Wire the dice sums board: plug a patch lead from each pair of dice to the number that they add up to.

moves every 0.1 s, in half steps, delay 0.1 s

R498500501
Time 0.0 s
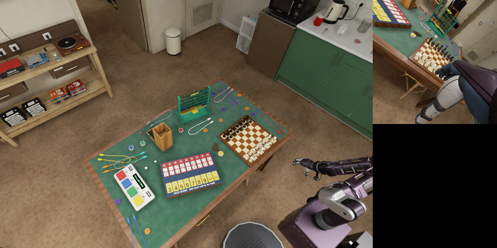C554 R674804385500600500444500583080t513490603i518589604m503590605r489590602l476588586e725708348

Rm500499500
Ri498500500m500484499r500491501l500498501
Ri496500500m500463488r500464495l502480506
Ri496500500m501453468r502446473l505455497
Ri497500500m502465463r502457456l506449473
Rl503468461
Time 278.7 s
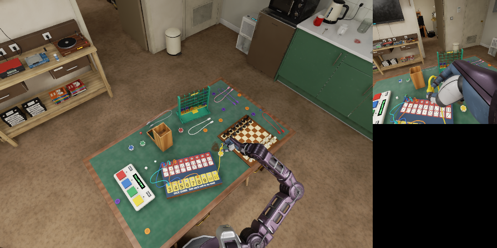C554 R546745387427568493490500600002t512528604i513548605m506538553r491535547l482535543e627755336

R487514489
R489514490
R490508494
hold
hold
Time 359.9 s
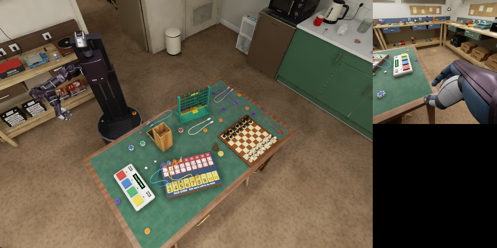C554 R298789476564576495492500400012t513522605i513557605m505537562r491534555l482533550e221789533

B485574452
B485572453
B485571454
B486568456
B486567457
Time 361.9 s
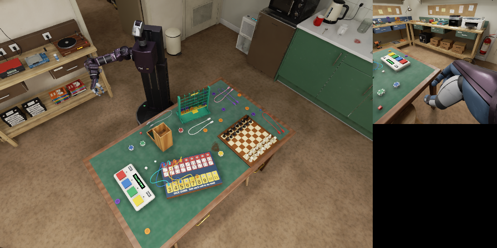C554 R337789528555576466448500415012t513522605i513557605m505537562r491534555l482533550e293789613

B497514491
B498510493
B498506496
hold
hold
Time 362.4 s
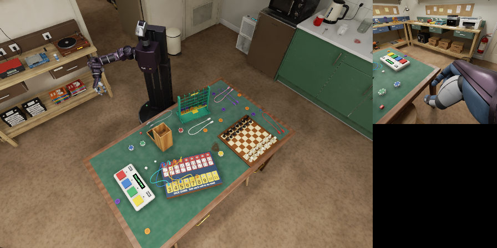C554 R340789530554576465446500416012t513522605i513557605m505537562r491534555l482533550e299789617

B500501499
B500503498
B499504497
B499505497
B498506496
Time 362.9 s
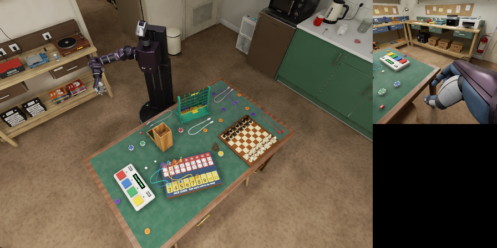C554 R341789531554577464445500416012t513522605i513557605m505537562r491534555l482533550e301789618

B498507496
B498507495
B498508495
B498509494
B498510494
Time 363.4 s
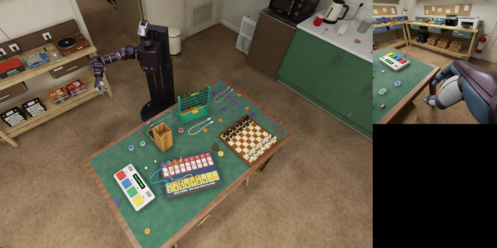C554 R342789532553576464444500417012t513522605i513557605m505537562r491534555l482533550e303789620

B498510493
B497510493
B497511493
B497511493
B498511493
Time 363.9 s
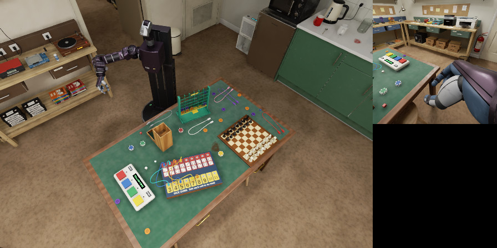C554 R345789534552576462442500419012t513522605i513557605m505537562r491534555l482533550e308789623

B497511493
B497511493
B497511493
B498510493
B498510493
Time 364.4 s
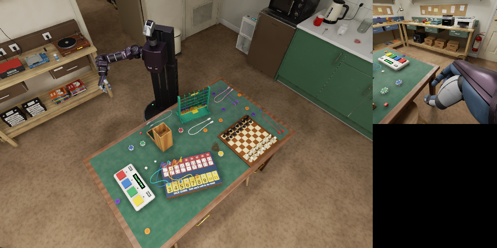C554 R348789536551576461440500420012t513522605i513557605m505537562r491534555l482533550e314789626

B498509494
B498509494
B498508495
B498508495
B498507496
